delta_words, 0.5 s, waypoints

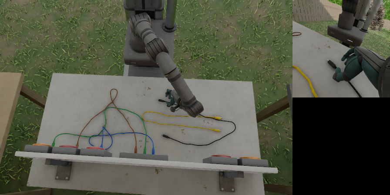R 69 1097 377, -53 85 -4, -8 0 100, 16, tips 14 20 91, 14 59 92, 6 37 62. Base. Camera 1120, -3 94 34, 100 4 0

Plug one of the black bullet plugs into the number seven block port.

R left 19 down 22 near 3 cw 19 open 1t500500500i500500500m500500499 B500500500
